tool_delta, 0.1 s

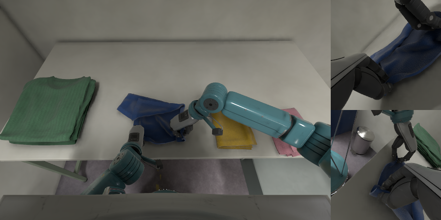R 69 558 250, 18 98 -1, -98 18 0, 0, tips 18 41 123, 22 57 126, 4 55 125. L -99 589 237, -2 98 21, 9 21 -97, 0, tips 15 -43 122, 17 -59 125, 4 -57 125. Base. Head 0 57. Camera 1405, 0 84 54, 100 0 0

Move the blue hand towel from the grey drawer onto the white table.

R500500500t502527487i498478490m500491496 L500500501t503476488i503521491m500509496 B500500500
